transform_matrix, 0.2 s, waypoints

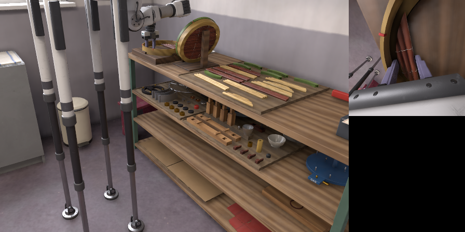R 601 414 884, -1 0 -100, 100 -2 -1, 42. Base. Camera -450 -1319 1365, 53 73 -44, 81 -58 2
matrix: 0.019 1.000 -0.005 0.601 1.000 -0.019 0.000 0.414 0.000 -0.005 -1.000 0.884; gripper: 0.042
base: 0.000 0.000 0.000

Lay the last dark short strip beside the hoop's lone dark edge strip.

matrix: 0.019 1.000 -0.005 0.601 1.000 -0.019 0.000 0.414 0.000 -0.005 -1.000 0.890
